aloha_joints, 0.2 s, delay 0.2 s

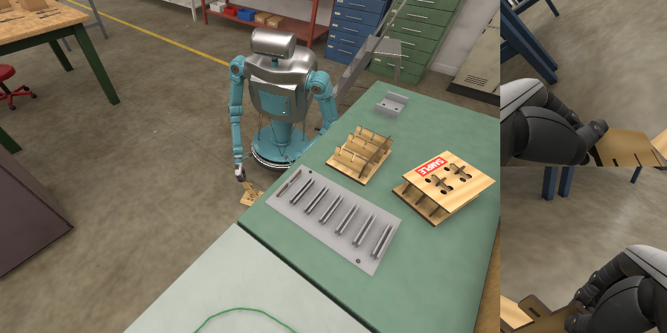R joints 28 10 -41 46 3 0 46, 441 -103 207, -6 38 -92, 100 6 -4, 1, tips 15 39 124, 21 54 125, 4 55 125. L joints 12 27 -38 83 -26 -24 71, 409 191 268, 0 -17 -99, -100 0 0, 0, tips 39 -57 116, 20 -43 123, 4 -44 120. Torso joints 22. Base. Camera 1401 460 1587, -59 -31 -74, -45 89 -2
[0.206, 0.468, -0.664, 1.447, -0.447, -0.418, 1.247, 0.00, 0.039, -0.057, 0.116, 0.020, -0.043, 0.123, 0.004, -0.044, 0.120, 0.483, 0.176, -0.707, 0.806, 0.048, -0.008, 0.800, 0.01, 0.015, 0.039, 0.124, 0.021, 0.054, 0.125, 0.004, 0.055, 0.125, 0.022, 0.000, 0.000, 0.000]

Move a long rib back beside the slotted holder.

[0.199, 0.478, -0.665, 1.471, -0.440, -0.431, 1.244, 0.00, 0.022, -0.074, 0.107, 0.018, -0.026, 0.113, 0.004, -0.044, 0.120, 0.468, 0.187, -0.700, 0.849, 0.047, -0.033, 0.798, 0.00, 0.021, 0.059, 0.116, 0.020, 0.039, 0.119, 0.004, 0.048, 0.123, 0.022, 0.000, 0.000, 0.000]
